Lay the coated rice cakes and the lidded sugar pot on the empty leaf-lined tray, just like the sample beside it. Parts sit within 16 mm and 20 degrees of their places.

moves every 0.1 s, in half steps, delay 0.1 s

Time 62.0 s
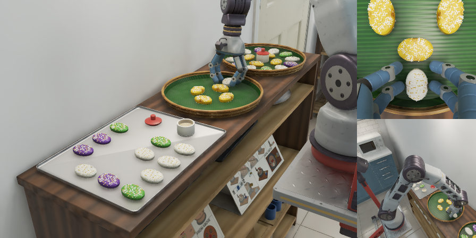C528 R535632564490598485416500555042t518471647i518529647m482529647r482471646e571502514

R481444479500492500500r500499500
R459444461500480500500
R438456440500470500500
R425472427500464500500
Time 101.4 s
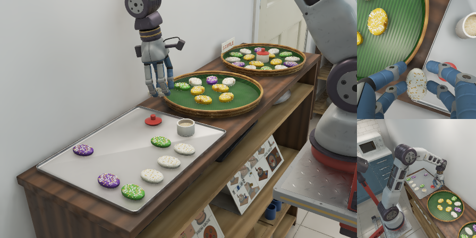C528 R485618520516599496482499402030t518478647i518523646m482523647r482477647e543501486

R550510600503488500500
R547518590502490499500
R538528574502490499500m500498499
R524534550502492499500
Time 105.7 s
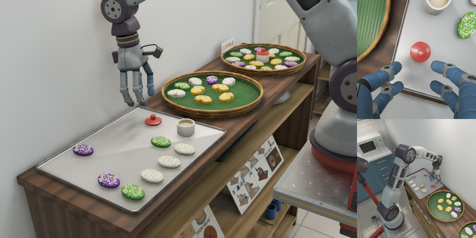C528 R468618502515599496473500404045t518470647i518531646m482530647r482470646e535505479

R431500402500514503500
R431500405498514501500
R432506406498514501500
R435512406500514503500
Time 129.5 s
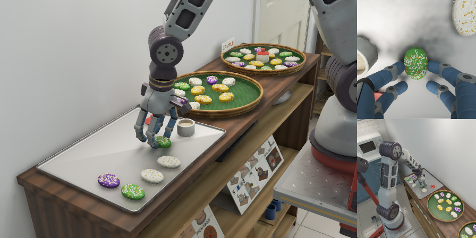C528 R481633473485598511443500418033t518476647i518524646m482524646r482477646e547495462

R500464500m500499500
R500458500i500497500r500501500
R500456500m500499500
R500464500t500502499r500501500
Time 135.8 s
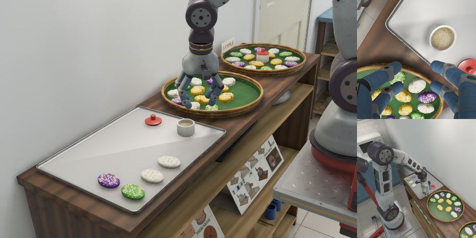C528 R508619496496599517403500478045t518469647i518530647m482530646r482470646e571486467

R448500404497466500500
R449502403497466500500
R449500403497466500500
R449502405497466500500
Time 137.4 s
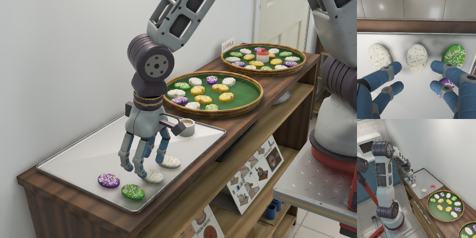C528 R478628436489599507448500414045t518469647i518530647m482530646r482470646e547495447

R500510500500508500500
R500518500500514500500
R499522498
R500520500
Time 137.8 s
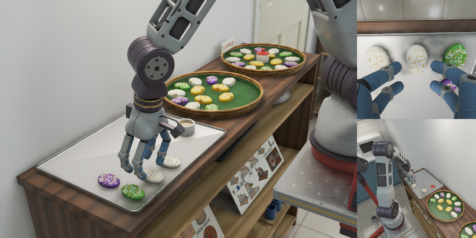C528 R478629436489599508444500417045t518469647i518530647m482530646r482470646e546496446

R500516500
R500512500
hold
hold
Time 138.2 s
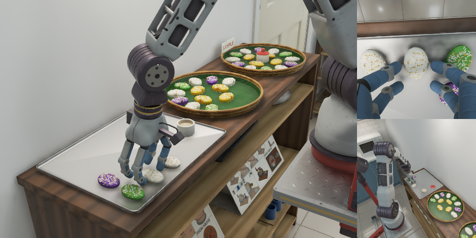C528 R478633436489599508443500418045t518469647i518530647m482530646r482470646e543497446

hold
hold
Rt500504500i500497500m500497500r500503500
Rt500505500i500495500m500495500r500505500
Rt500505500
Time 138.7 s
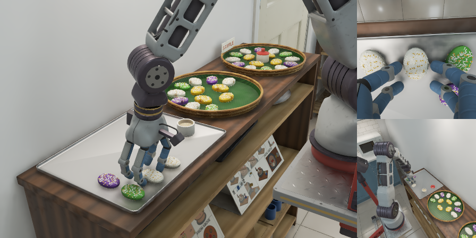C528 R478633436489599508443500418042t518472647i518529647m482529646r482471646e543498446

Rt500504500i500495500m500495500r500505500
Rt500501500i500498500m500499500r500501500
Rt500502500i500498500m500499500r500501500
R500494500m500499500r500501500
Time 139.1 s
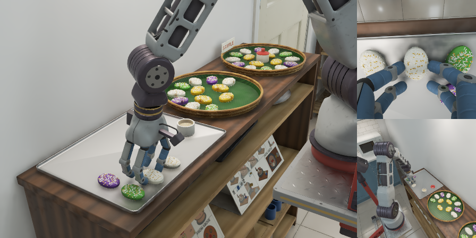C528 R478633436489599508443500418034t518475647i518525647m482525646r482476646e543498446

R500484500
R500472500i500498500
R500460500t500502500m500499500r500501500
R500456500
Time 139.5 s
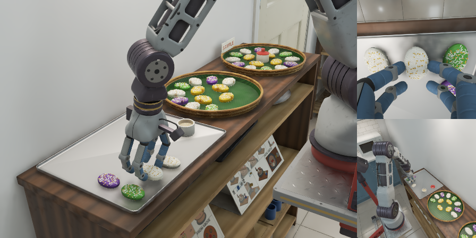C528 R478629436489599508443500418033t518476647i518525647m482524646r482476646e545496446

R500460500i500497499m500499500r500501500
R500472500t500502499m500499500r500501500
R501486502m500499500r500501500
hold
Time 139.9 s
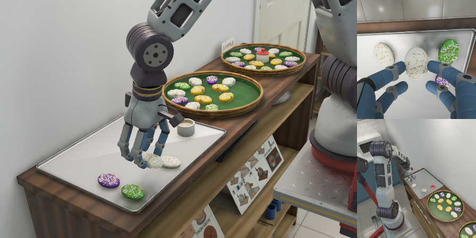C528 R478622436489599508443500418031t518477647i518524647m482523646r482477646e550493447

hold
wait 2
R507492512500504500500
R519484528500508500500
R535484551500512500500
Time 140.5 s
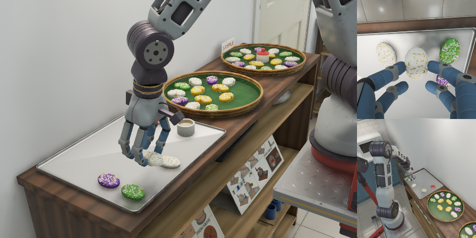C528 R478621437489599508442500419031t518477646i518524647m482522646r482478646e551493448

R546490568500514500500
R554494582500514500500
R559496588500514500500
R561498592502514499500
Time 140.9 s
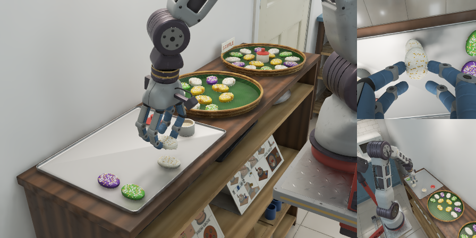C528 R488619452490599508435500424031t518477646i518524647m482522646r482478646e559489453

R560500593502514499500
R560500593502514499500
R561500592500514500500
R561500592500514500500
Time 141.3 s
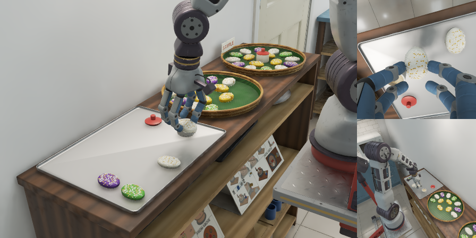C528 R500619471491599509427500431031t518477646i518524647m482522646r482478646e568486460

R563500593502514499500
R560500593502516499500
R561500592502516499500
R561500592502514499500
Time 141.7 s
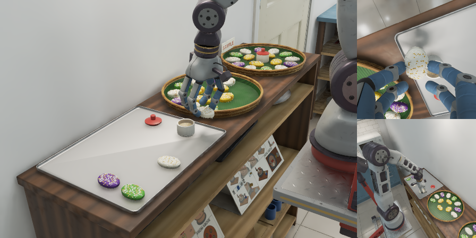C528 R512619490492599510421499439031t518477646i518524647m482522646r482478646e575484464

R563500593502514499500
R560504593502514499500
R559510591502514499500
R553520581502514499500
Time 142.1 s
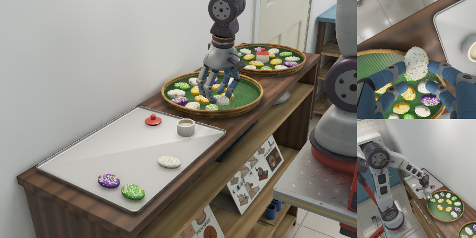C528 R524619509493599511415499447031t518477646i518524647m482522646r482478646e580484469

R543528568502512499500
R528532546502510499500
R515534526502506499500
R506522511
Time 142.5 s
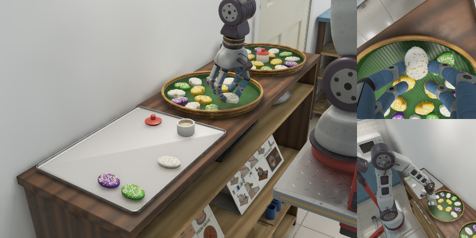C528 R532625522494599511411500454031t518477646i518524646m482522646r482478646e577485476

hold
hold
R499500498500502500500
hold
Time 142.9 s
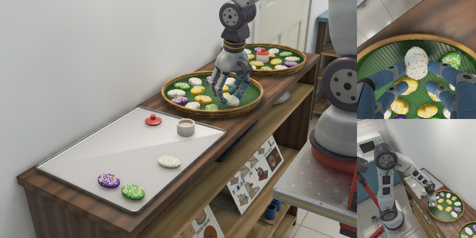C528 R532627522494599512411500455031t518477646i518524646m482522646r482478646e575486479

hold
hold
R502510499
R502518499
R500522500
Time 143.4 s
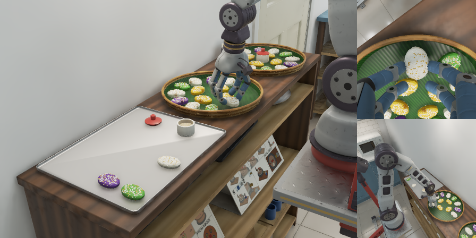C528 R532628522494599512410500455031t518477646i518524646m482522646r482478646e575486479

R500518500
R500516500
R500512500
hold
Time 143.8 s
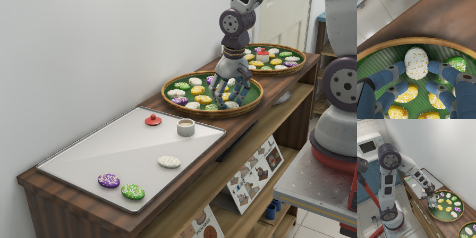C528 R532632522494599512411500455031t518477646i518524646m482522646r482478646e572488482

hold
hold
hold
Rt500501500
Rt500498500i500501500m500503500r500497500
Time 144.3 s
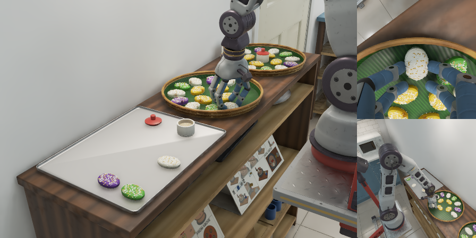C528 R532632522494599512411500455031t518477646i518524646m482522646r482478646e572488482

Rt500495500i500504500m500505500r500494500
Rt500495500i500504500m500506500r500494500
Rt500496500i500504500
Rt500498500i500502500
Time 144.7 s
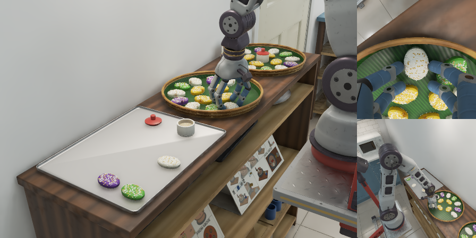C528 R532632522494599512411500455039t518472647i518527647m482527646r482473646e572488482

hold
hold
R500482500t500498500i500502500m500502500r500498500
R496462495
R484446480500496500500t500499500
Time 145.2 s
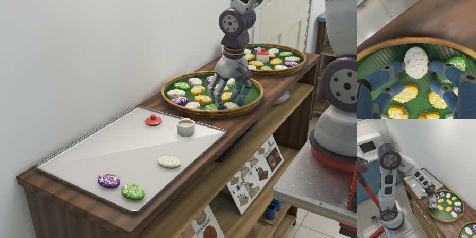C528 R532630522494599512411500455044t518470647i518530647m482529646r482471646e572488482

R465444461500494500500
R446454441500490500500
R432470426500488500500
R426488418498488501500
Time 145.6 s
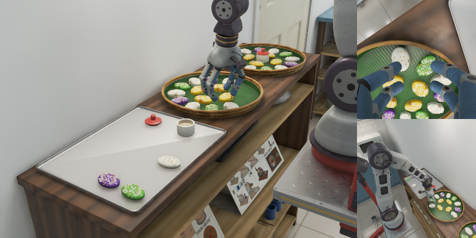C528 R524620513494599512413500451045t518469647i518530647m482530646r482470646e578485472

R425494417498488501500
R423500418498488501500
R424500415498488501500
R425500417498486501500
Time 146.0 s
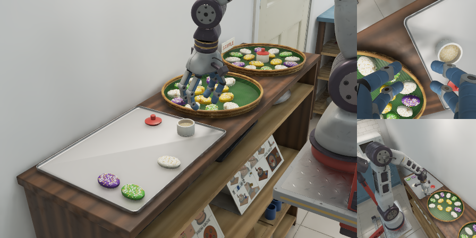C528 R509619496493599511417501444045t518470647i518531647m482530646r482470646e574485468

R425500417498486501500
R423502418498488501500
R422500416498488501500
R425500417498488501500
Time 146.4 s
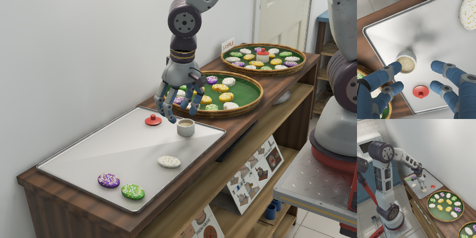C528 R494619478492599511423500437045t518470647i518531647m482530646r482470646e565487463

R425500417500488500500
R425500417500486500500
R425500417498486501500
R426500418498488501500
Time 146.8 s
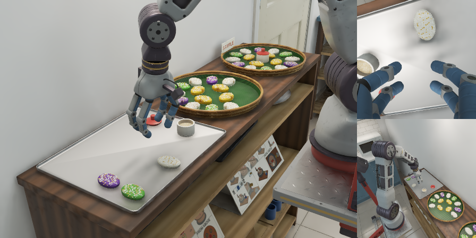C528 R479619461491599510429501430045t518470647i518531647m482530646r482470646e555491458

R424502419498488501500
R425506417498488501500
R426512418498488501500
R436522428500488500500
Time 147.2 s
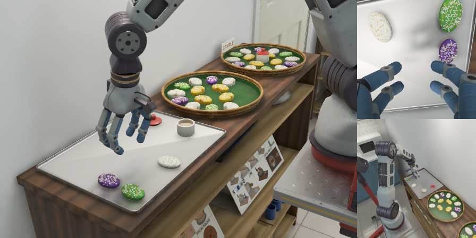C528 R464619444490599509435500424045t518470647i518531647m482530646r482470646e545496451

R447532442500490500500
R465536461498492501500
R480536480498494501500
R492522493
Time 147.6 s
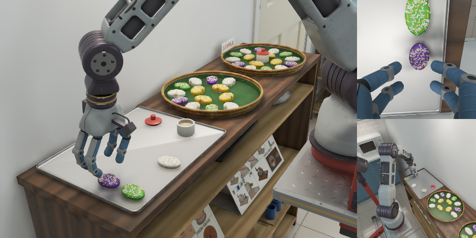C528 R455626433490599508440500420045t518470647i518531647m482530646r482470646e534504445

hold
R500500500
hold
R501502502
R501508502500504500500
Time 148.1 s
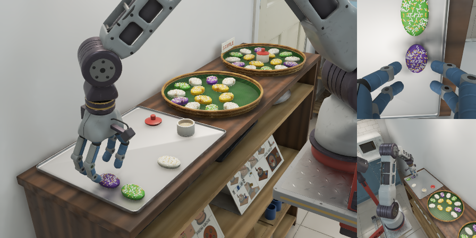C528 R454628432489599508441500419045t518470647i518531647m482530646r482470646e532505444

R500516500500508500500
R500522500
R500520500
R500516500
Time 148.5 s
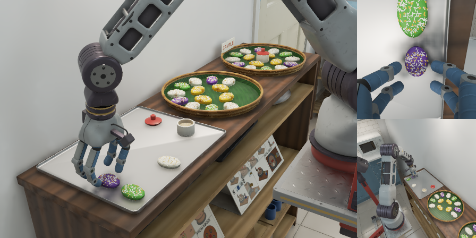C528 R454631432490599508438500422045t518470647i518531647m482530646r482470646e531506444

R498512501
hold
R500502500
hold
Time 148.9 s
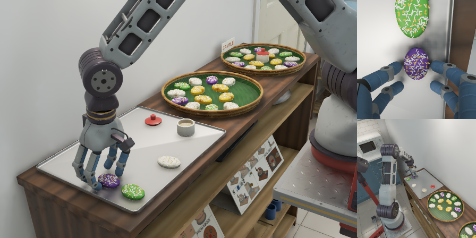C528 R454633433490599508438500422045t518470647i518531647m482530646r482470646e530507444

hold
Rt500502500i500498500m500499500r500501500
Rt500505500i500495500m500495500r500505500
Rt500505500
Rt500505500i500495500m500495500r500505500
Rt500501500i500498500m500499500r500501500
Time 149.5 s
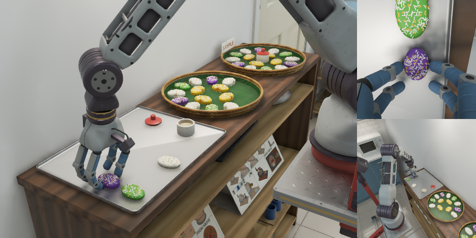C528 R454633432490599508438500421038t518474647i518527647m482527646r482473646e530507443

Rt500501500i500498500m500499500r500501500
R500498500t500501500i500498500m500499500r500501500
R500490500
R500478500
R500464500t500502500m500499500r500501500
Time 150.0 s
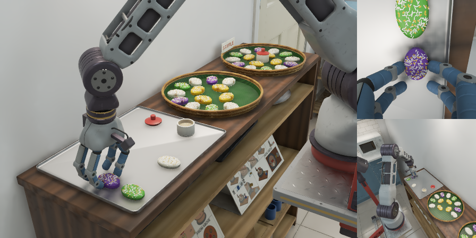C528 R454632432490599508438500421034t518475647i518525647m482525646r482476646e530507444

R500456500i500498499
R500456500m500499500r500501500
R500464500i500497499m500499500r500501500
R500478500t500502499
